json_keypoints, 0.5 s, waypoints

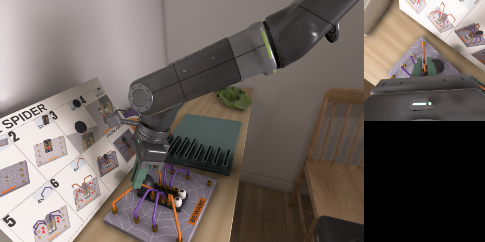R 622 45 100, 29 26 -92, 65 -76 0, 13. Base. Camera 392 351 459, 30 -82 -48, -94 -33 -2
{"arm": {"points": [586.6, 14.2, 210.1, 611.3, 57.3, 99.6, 632.6, 32.4, 99.5]}, "base": [0.0, 0.0, 0.000]}

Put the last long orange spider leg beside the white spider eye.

{"arm": {"points": [590.3, -13.6, 249.6, 615.2, 13.2, 133.4, 645.6, -14.4, 141.1]}, "base": [0.1, 0.2, 0.000]}
